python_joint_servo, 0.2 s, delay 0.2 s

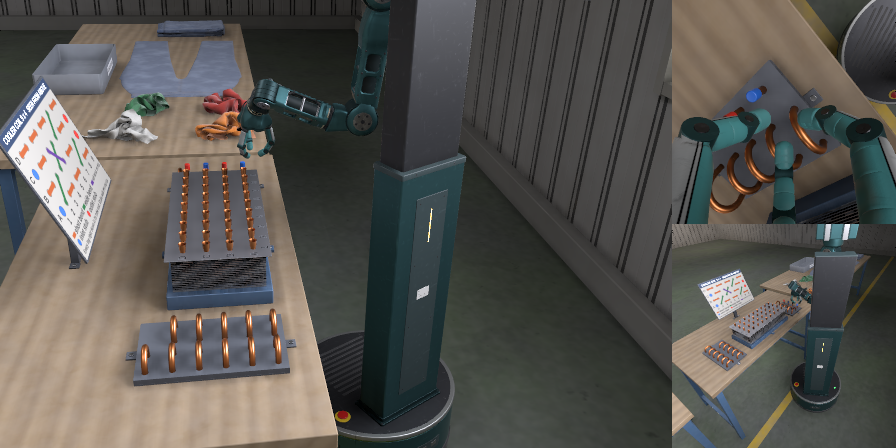R joints -59 -1 112 -51 -89 -119, 350 218 114, 24 -6 -97, -95 20 -25, 29, tips 0 -23 152, 20 12 152, -20 11 152. Torso joints 821. Base. Camera -1284 1243 869, 68 -57 -46, -62 -78 3
arm.servo_j([-1.032, -0.009, 1.963, -0.884, -1.553, -2.074])
arm.gripper.move(0.029)
arm.move_thumb(0.000, -0.023, 0.152)
arm.move_index(0.020, 0.012, 0.152)
arm.move_middle(-0.020, 0.011, 0.152)
torso.move(0.821)
base.move(0.000, 0.000, 0.000)

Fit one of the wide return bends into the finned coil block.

arm.servo_j([-1.077, 0.013, 1.892, -0.880, -1.513, -2.049])
arm.gripper.move(0.030)
arm.move_index(0.021, 0.011, 0.152)
